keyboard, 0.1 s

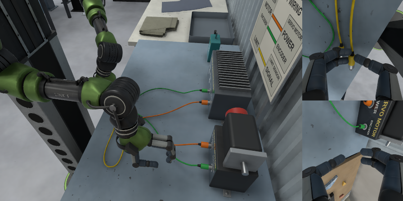R 18 508 255, 67 71 -22, 74 -66 11, 33, tips 0 -25 130, 12 25 131, -12 25 130. L -185 612 630, 23 97 2, -97 23 -5, 6, tips 0 11 126, 12 -11 130, -12 -14 130. Base. Camera 645, -3 71 70, 100 4 0

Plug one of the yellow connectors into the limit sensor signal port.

L> d2 w6 e1 x6
